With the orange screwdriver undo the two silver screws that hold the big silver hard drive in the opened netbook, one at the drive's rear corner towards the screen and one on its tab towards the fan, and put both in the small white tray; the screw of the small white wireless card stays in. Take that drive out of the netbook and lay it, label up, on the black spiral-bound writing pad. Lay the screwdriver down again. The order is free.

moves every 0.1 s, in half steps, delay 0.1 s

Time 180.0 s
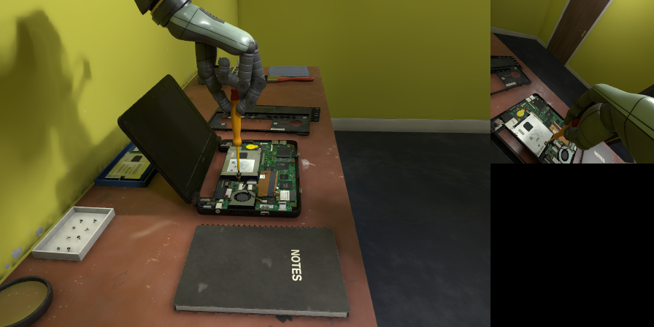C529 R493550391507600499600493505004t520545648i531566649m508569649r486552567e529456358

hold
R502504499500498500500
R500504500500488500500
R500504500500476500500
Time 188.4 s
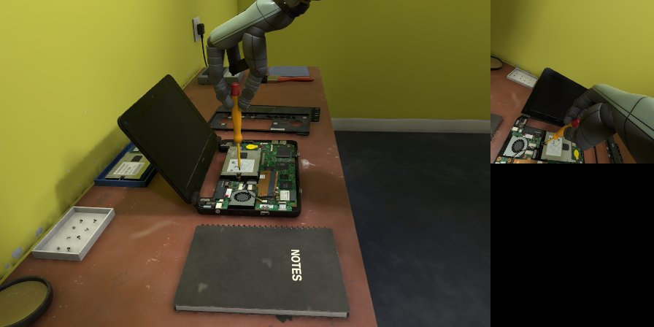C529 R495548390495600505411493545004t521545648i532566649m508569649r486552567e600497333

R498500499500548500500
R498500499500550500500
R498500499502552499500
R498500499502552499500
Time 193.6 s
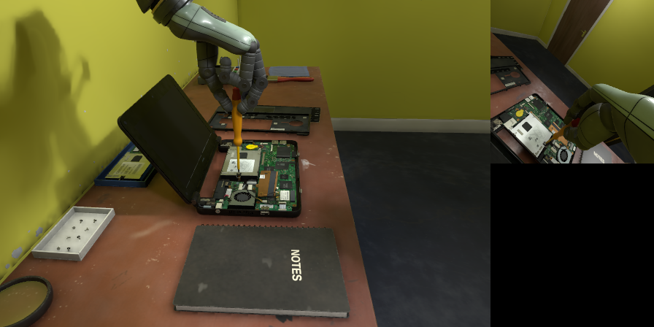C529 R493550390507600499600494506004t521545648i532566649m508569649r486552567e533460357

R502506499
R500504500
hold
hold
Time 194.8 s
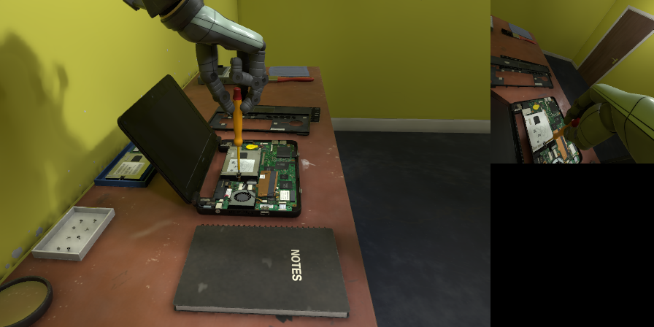C529 R494550390507600502584493554004t521545648i532566649m508569649r486552567e546475347

R503504497500446500500
R503504497502446501500
R502504499502446501500
R502504499500446500500
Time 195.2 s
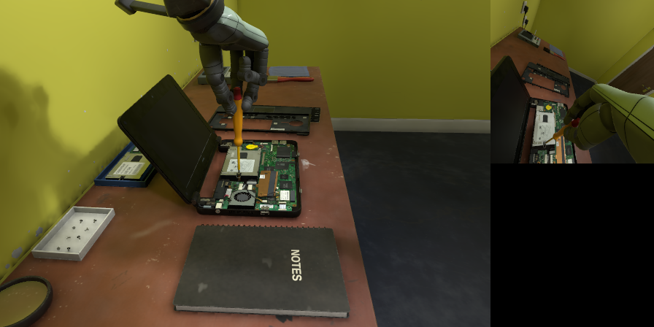C529 R494550390505600505555493583004t521545648i532566649m508569649r486552567e559485340

R504504499500446500500
R504504499500444500500t498516495i497492498
R502504499501444502500
R502504499501446502500
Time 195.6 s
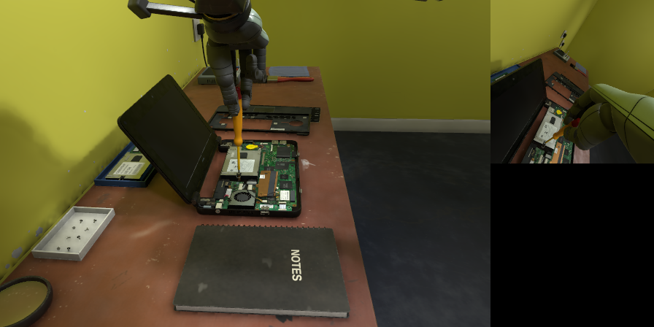C529 R494550390503600506517493598004t521545648i531566650m508569649r486552567e573491337

R504506501500446500500
R504506501500446500500
R504506499501446502500
R502506501501446502500
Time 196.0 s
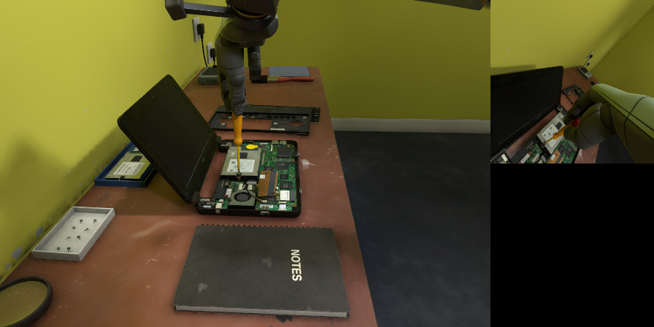C529 R494550390500600507477493597004t520545648i531566650m508569650r486552567e587495335

R502506501500446500500
R504506501500446500500
R504506499500446500500
R502506501500448500500
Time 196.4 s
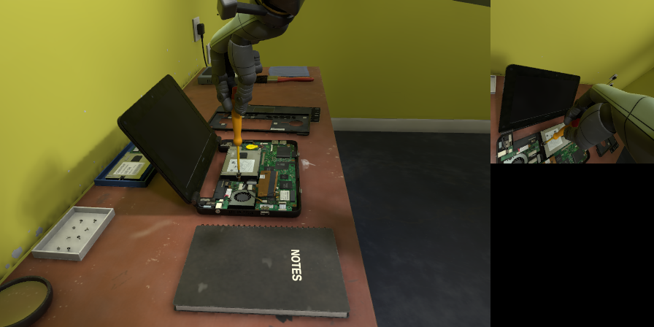C529 R495550391498600507440493580004t520545648i531566650m508569649r486552567e596497333

R502506501498450501500
R502506501498450501500
R502506501500452500500
R501506502500452500500
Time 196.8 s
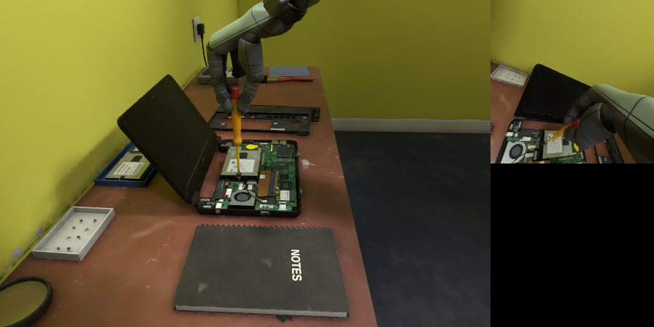C529 R495550391495600505415493552004t520545648i531566650m508569649r486552567e600497333

R501506502498450501500
R501506502498450501500
R501506502500448500500
R501506502500446500500
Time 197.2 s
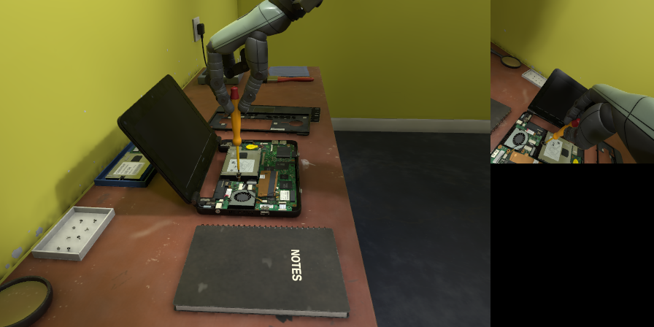C529 R494550391493600504402493517004t520545648i531566650m508569649r486552567e598497336

R500506500498446501500
R500506500498446499500
R501506502499446498500
R501506502499446498500
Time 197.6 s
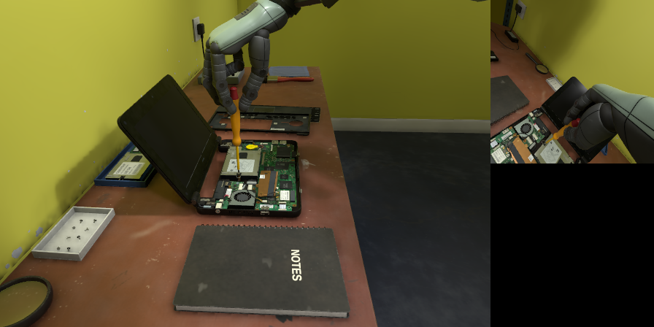C529 R494550391492600501403493477004t520545648i531566650m508569649r486552567e591495343

R500506500499446498500
R501506502498446499500
R499506502498444499500
R498506501499444498500
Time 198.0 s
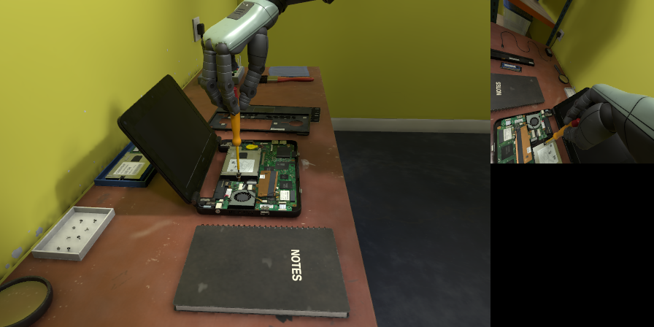C529 R494550391493600498420493440004t520545648i531566650m508569649r486552567e582491353

R500506500499446498500
R500506500499446498500
R498506499499446498500
R498506499499446498500
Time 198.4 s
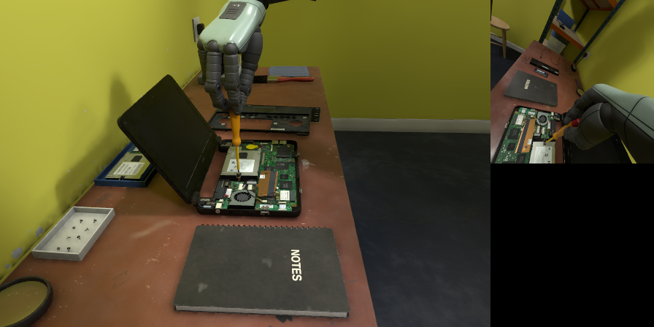C529 R494550391494600495451493413004t520545648i531566650m508569649r486552567e571484364

R500506500499446498500
R500506500499446498500
R499506498499446498500
R499506498500446500500t498516494m499490495
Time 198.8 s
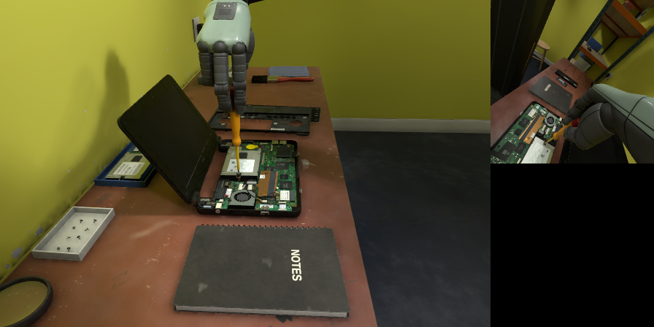C529 R494550391497600493489493401004t520545648i531566650m508569649r486552567e558475372

R499506498502450499500
R499504498501460498500
R499504498499474498500
hold
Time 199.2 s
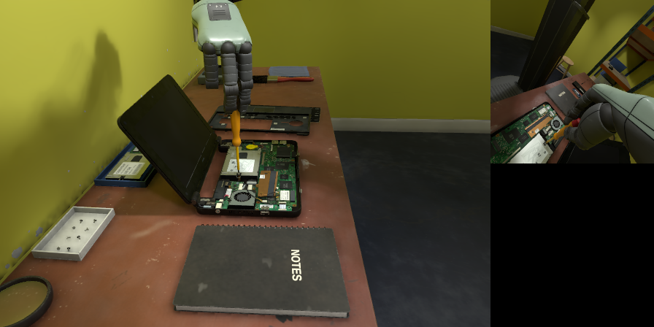C529 R493550391499600493522493403003t520545648i531567650m507569649r486552567e546463376

hold
hold
R502498499
R502494499
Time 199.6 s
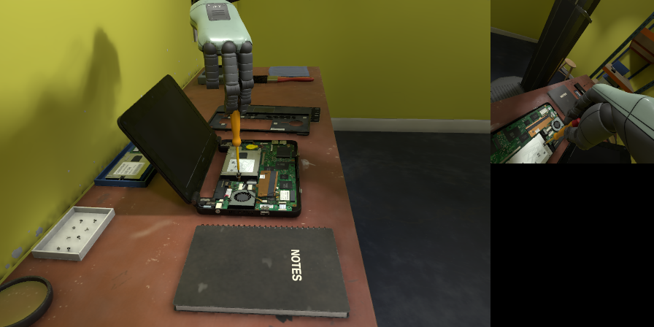C529 R493550391500600493524493403004t520545648i531567650m507569649r486552567e544460377

R500492500500506500500
R500492500500514500500
R502494499500524500500
R502496499500536500500
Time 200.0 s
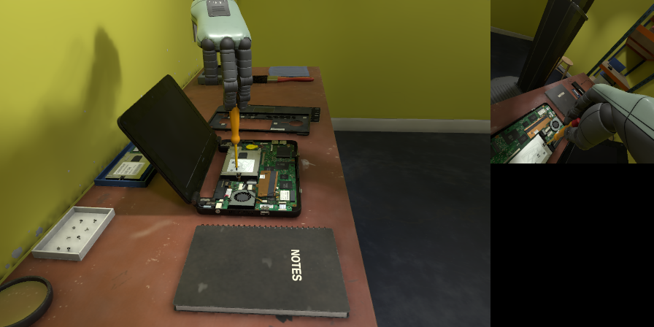C529 R493549391499600493516493402004t520545648i530566650m507569649r486552567e547464375

R502500499500548500500
R502500501500556500500
R502500501501558502500
R504500499501558502500
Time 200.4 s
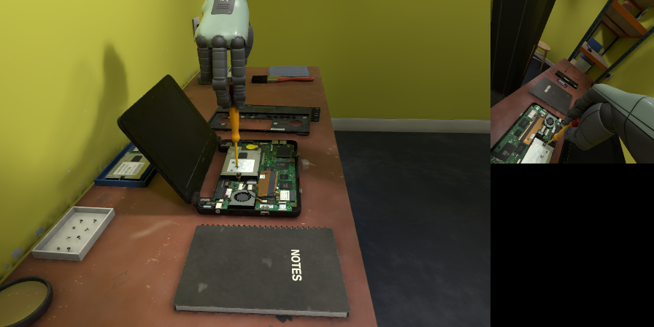C529 R494548392497600494479494402004t520545648i530566650m507569649r486552567e558475371

R504502499499558502500
R502502499499558502500
R502502499500558500500
R502500499500558500500
